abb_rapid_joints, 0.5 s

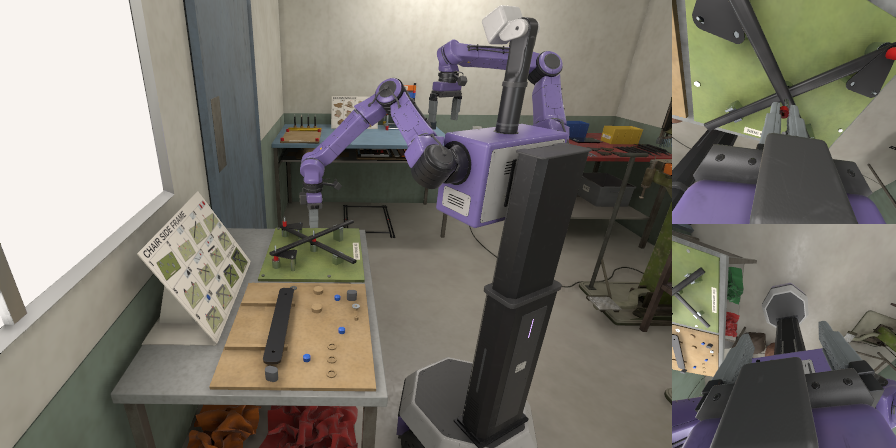R joints 151 24 72 99 2 -114 105, 357 -38 464, 0 0 -100, 0 -100 0, 94. L joints 127 -8 -43 110 71 -54 15, 417 455 123, 0 0 -100, 95 -32 0, 13. Torso joints 778. Base. Camera -743 992 702, 80 -43 -41, -47 -88 1
T_ROB_R: MoveAbsJ [150.7,24.0,72.0,99.1,2.5,-114.1,105.2], vmax, fine, tool0;
T_ROB_R: g_MoveTo 94.0;
T_ROB_L: MoveAbsJ [127.5,-8.5,-42.8,109.5,70.9,-53.7,14.8], vmax, fine, tool0;
T_ROB_L: g_MoveTo 13.1;
Set_torso [777.7];
Set_base [0.0,0.0,0.0];

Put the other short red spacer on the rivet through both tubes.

T_ROB_R: MoveAbsJ [150.6,24.0,72.0,99.2,2.4,-114.0,105.1], vmax, fine, tool0;
T_ROB_L: MoveAbsJ [126.9,-8.6,-42.3,108.9,71.3,-53.4,15.2], vmax, fine, tool0;
T_ROB_L: g_MoveTo 0.0;
